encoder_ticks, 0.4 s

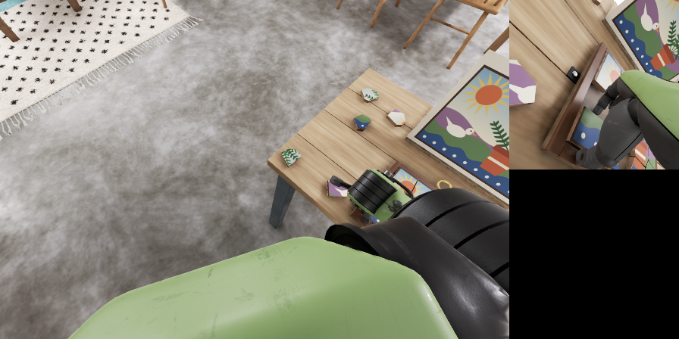R joints -36 41 131 -105 82, 193 -385 31, -34 -5 -94, 38 -92 -9, 37, tips 15 11 124, 15 82 125, 6 44 72, -10 40 65. Torso joints 746. Base. Head -17 64. Camera 109 -19 680, 42 -13 -90, -30 -95 0
1640,2517,3541,853,2982,37,15,11,124,15,82,125,6,44,72,-10,40,65,746,0,0,2048,1851,2779

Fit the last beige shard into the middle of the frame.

1643,2525,3556,833,2984,37,15,12,124,15,82,125,6,43,73,-10,40,66,746,0,0,2048,1851,2779
